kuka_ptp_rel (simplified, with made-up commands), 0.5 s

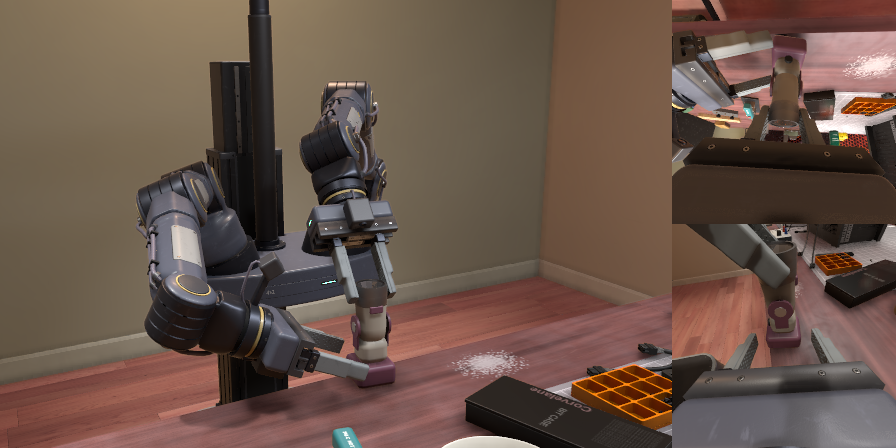R joints 17 77 3 19 43 90 77, 703 -190 39, 13 90 -41, 99 -14 0, 78. L joints -42 70 -18 40 -25 45 38, 705 -154 124, 67 -9 -74, 13 99 0, 41. Torso joints 364. Camera 1391 -569 402, -86 46 -23, 47 88 -1

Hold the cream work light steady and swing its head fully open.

R: PTP_REL {A1 2.44, A2 4.39, A3 0.76, A4 -18.14, A5 0.24, A6 11.92, A7 7.62}
L: PTP_REL {A1 -0.54, A2 -0.56, A3 -0.53, A4 1.63, A5 -0.45, A6 -1.34, A7 0.76}
L: GRIP(62.4)
